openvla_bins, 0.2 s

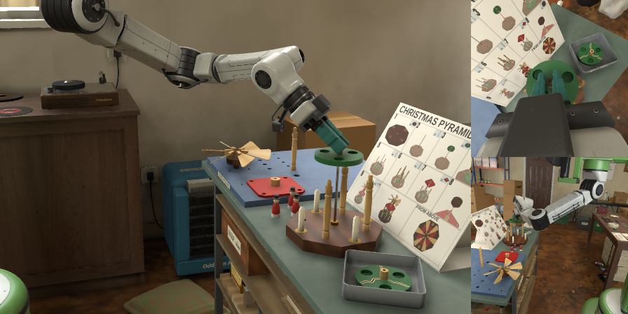R 234 -26 1254, 68 73 -9, -41 27 -87, 15. Base. Camera 571, 1 -95 -30

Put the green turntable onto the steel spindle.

128 156 137 128 128 128 25 128 128 128
